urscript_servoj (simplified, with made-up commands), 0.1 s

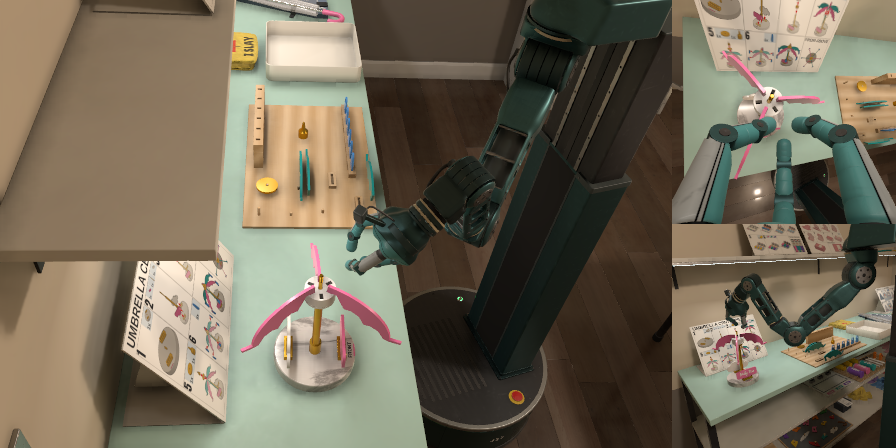R joints -41 45 108 -26 -102 147, 543 232 322, 43 -40 -81, -72 -69 -5, 22, tips 0 -19 153, 17 10 152, -16 9 152. Torso joints 691. Base. Camera 881 903 1183, -27 -64 -72, -94 32 7
servoj([-0.7216, 0.7812, 1.8855, -0.4500, -1.7808, 2.5740])
rq_move(218)
set_thumb([0.000, -0.019, 0.153])
set_index([0.017, 0.010, 0.152])
set_middle([-0.016, 0.009, 0.152])
set_torso([0.691])
set_base([0.000, 0.000, 0.0000])

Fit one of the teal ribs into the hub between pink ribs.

servoj([-0.6054, 0.7134, 1.9792, -0.4292, -1.8135, 2.5701])
rq_move(216)
set_thumb([0.000, -0.020, 0.152])
set_base([0.000, 0.000, 0.0001])
